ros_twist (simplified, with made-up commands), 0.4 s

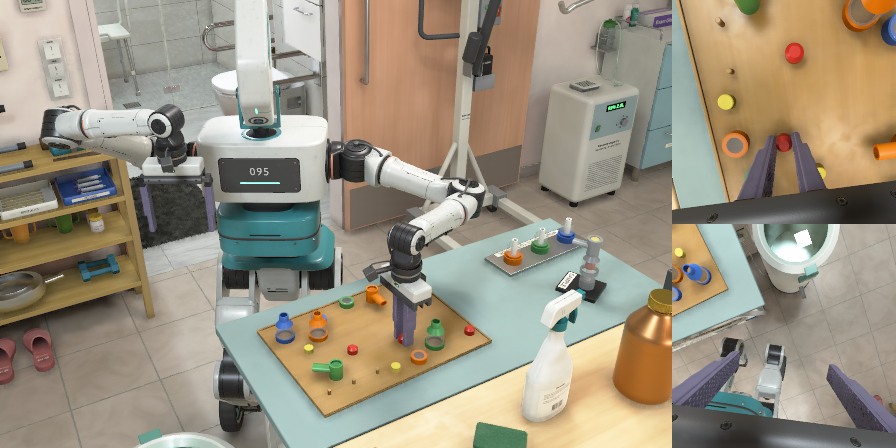R 321 -160 226, 0 0 -100, 1 -100 0, 128. L 465 355 22, 0 0 -100, -84 -55 0, 23. Base. Camera 1713 281 1030, -87 -5 -50, -5 100 -2

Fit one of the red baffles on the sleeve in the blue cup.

right_twist: {linear: {x: 0.000, y: 0.000, z: 0.000}, angular: {x: 0.00, y: 0.00, z: 0.00}}
right_gripper: {position: 0.128}
left_twist: {linear: {x: -0.066, y: 0.068, z: 0.130}, angular: {x: 0.00, y: 0.00, z: 0.00}}
left_gripper: {position: 0.018}
cmd_vel: {linear: {x: 0.000, y: 0.000}, angular: {z: 0.000}}
